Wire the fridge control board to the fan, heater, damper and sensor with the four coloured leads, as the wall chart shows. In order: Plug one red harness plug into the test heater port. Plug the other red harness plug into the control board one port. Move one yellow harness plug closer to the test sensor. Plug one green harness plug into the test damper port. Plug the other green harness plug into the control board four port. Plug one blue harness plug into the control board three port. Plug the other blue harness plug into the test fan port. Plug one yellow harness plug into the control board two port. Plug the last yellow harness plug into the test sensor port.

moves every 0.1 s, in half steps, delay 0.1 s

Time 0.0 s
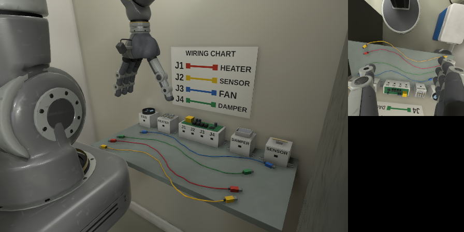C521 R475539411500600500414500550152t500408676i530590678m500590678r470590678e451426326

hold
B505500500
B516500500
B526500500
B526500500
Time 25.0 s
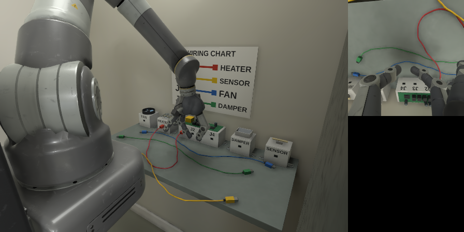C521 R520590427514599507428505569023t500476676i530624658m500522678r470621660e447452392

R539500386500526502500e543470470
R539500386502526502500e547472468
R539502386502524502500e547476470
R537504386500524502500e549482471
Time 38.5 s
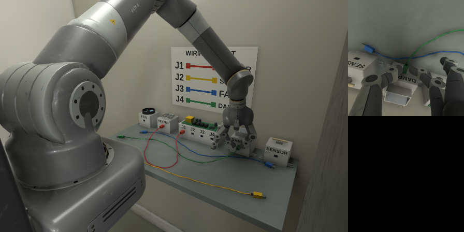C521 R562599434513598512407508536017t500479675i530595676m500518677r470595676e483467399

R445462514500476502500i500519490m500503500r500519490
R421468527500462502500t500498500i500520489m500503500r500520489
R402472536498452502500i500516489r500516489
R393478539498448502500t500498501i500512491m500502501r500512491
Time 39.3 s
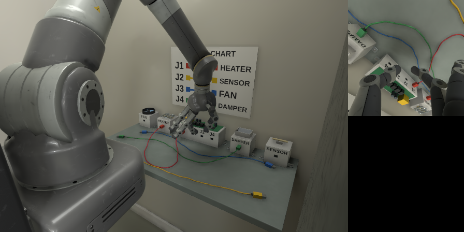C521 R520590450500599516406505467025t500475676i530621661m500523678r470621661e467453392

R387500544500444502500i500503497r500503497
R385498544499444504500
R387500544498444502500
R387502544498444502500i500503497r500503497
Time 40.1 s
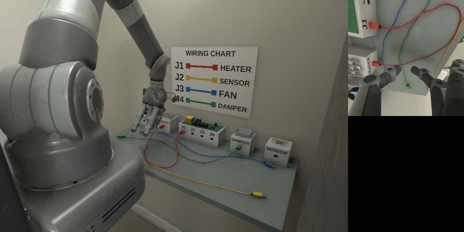C521 R469590470488599506465501406025t500475676i530618663m500523678r470617663e451457397

R386504546500446502500r500503497
R393514543500448500500r500504496
R397528540500450500500
R410542534500458500500r500506495
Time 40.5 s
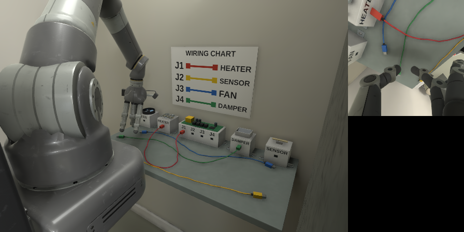C521 R448592479487599500501500400025t500475676i530619662m500523678r470615665e446462401

R429548528500466500500
R450544521500476502500
R468534512500486502500r500505496e477536517
R485518506502494500500r500505496e479518507
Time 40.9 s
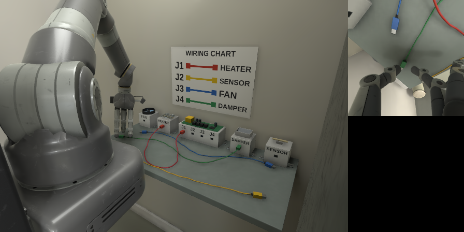C521 R433603485487599495525499403025t500475676i530619662m500523678r470618663e438475409

R494504501502498500500r500505496
Rr500505496
hold
hold
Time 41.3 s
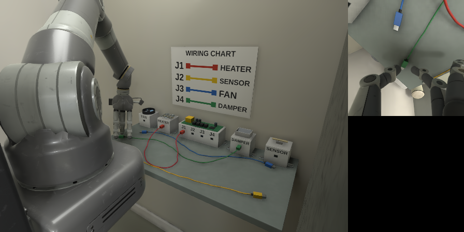C521 R432604485487599496526500403025t500475676i530619662m500523678r470623658e437476409

R500500500
R502508500r500502498
R502520500
R502528500
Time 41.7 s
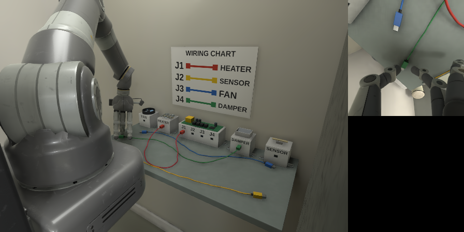C521 R432606485487599496526500403025t500475676i530619662m500523678r470623659e437477410

R500526500
R500524500r500503497
R500520500
R500516498t500506500m500494500r500502498
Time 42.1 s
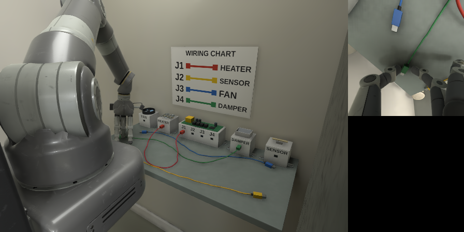C521 R432611485487599496526500403025t500475676i530619662m500523678r470622659e437481411

hold
Rm500494500
Rt500506500m500494500
Rt500501499m500498499
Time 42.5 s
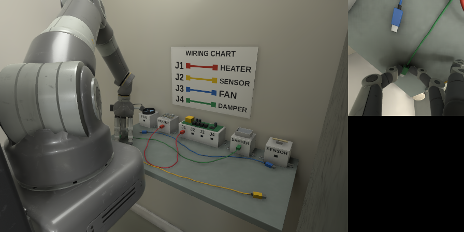C521 R432612486487599497526500403015t500479676i530619662m500518679r470622660e437481411

R503506496t500511496i500504497m500484493r500501499
Rt500520491i500501500m500470485r500498502
Rt500528486i500496503m500461477r500494505
R503494496i500492506m500464479r500492506
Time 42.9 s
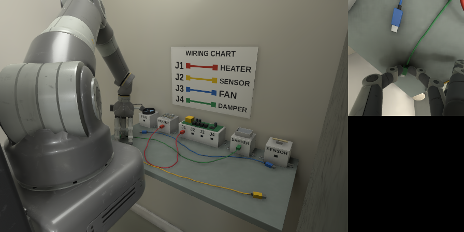C521 R432612486487599497526500403009t500481675i530619662m500514677r470619662e437481411

R505476497i500491506r500491507
R515460494500508500500i500495503m500464480r500493505
R532452486500520500500i500499501r500493505
R553452479500534500500r500496502
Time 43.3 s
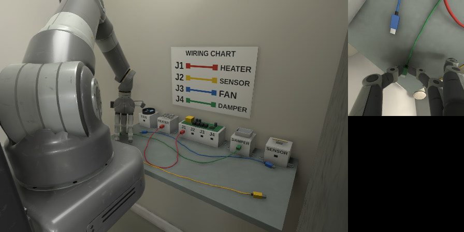C521 R435606484487599497521500402009t500482675i530605672m500514677r470611668e437477410

R574454474500546500500i500503498r500497502
R589464468500554500500
R594478465500558500500r500496502
R594490463500560500500r500497502
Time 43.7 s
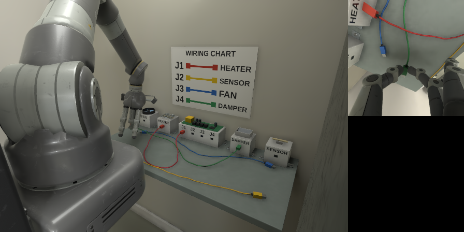C521 R454597477487599504479501402009t500482675i530605672m500514677r470607671e443464402

R596496465500560500500e530476486
R596500465498560498500r500497501e530482488
R596500465498560498500r500499500e523486491
R594500465500558498500e519490493
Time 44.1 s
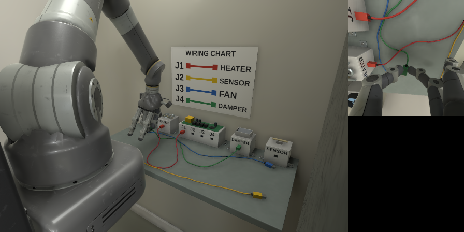C521 R475596469490599509437501423009t500482675i530605672m500514677r470602673e449459399

R594500465500558498500r500497501
R594500465500560498500
R594500467500560498500r500495502
R596500467500560498500r500495502
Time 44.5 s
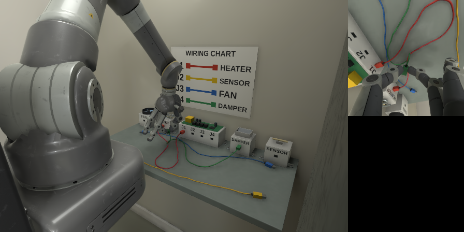C521 R494596462495599513411502454009t500482675i530605672m500514677r470600674e452458398

R596500467498558498500
R594502467498558498500
R594508467500560498500
R589514468500556498500
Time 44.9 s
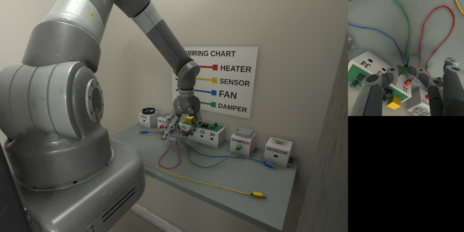C521 R515597454502599513400503499009t500482675i530605672m500514677r470596676e457460400

R581522471500550498500
R564526479500540498500
R547526484498530498500
R527518492500518500500
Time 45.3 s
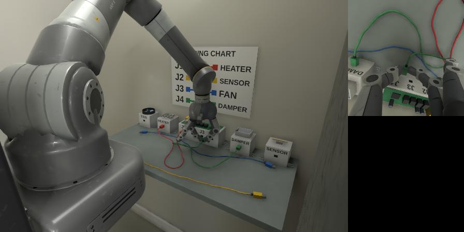C521 R531602448507599511406503534009t500482675i530605672m500514677r470596676e462466404

R511508495
hold
R498500500
hold
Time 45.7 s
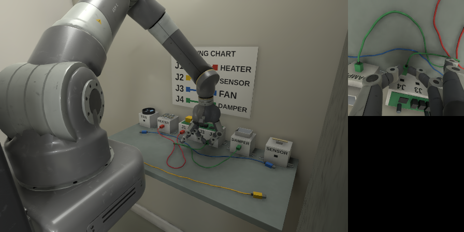C521 R534603447508599511408503539009t500482675i530605672m500514677r470596676e464468405

hold
R505500509499502496500
R508500517499502492500
R506502515499500492500
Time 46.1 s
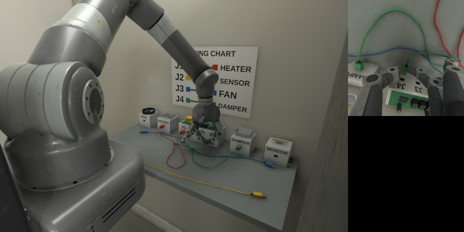C521 R534604449511599510408506539009t500482675i530605672m500514677r470596676e462470406

R505500509
R505500505
R505500505
R505500509
